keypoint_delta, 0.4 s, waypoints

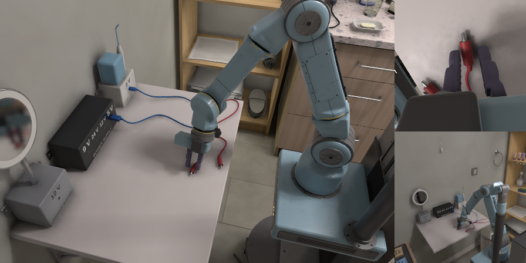R 15 748 604, -15 90 -40, -93 1 37, 22. Camera 770, 2 71 71, 100 -2 0

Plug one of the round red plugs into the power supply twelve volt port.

R498507500
